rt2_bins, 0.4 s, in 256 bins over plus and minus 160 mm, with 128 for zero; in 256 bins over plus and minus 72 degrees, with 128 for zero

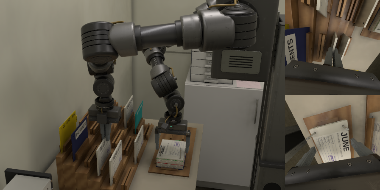R 270 8 67, 0 0 -100, 100 1 0, 110. L 498 158 168, 0 0 -100, -100 -2 0, 5. Base. Camera 101 1290 830, 21 -90 -38, -98 -22 0

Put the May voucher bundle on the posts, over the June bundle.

0 136 125 184 130 124 134 0 129 127 193 127 129 129 255 128 128 128
